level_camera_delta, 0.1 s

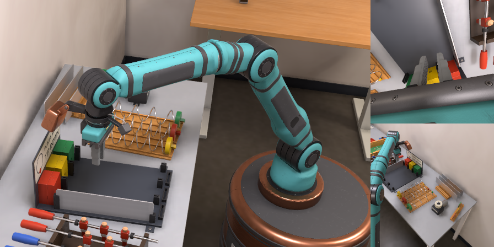R -147 1047 1285, 0 100 -1, -28 -1 -96, 20. Base. Camera 2013, 5 58 81, 100 -9 0

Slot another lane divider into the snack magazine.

R485493564500522500500 B500500500
